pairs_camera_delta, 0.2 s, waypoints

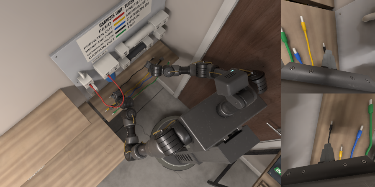R 70 -224 1543, -18 -32 93, 86 41 31, 0. L -200 21 1459, -52 -19 83, -23 -91 -35, 0. Base. Camera 2321, 1 -31 -95

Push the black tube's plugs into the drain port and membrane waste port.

R: position x=-1 y=-3 z=+3 rotation rx=-0.2 ry=+0.1 rz=+0.0 | L: position x=-1 y=-4 z=+3 rotation rx=-0.1 ry=+0.1 rz=+0.0 | base forward=-1 left=+0 turn_left=+0.1
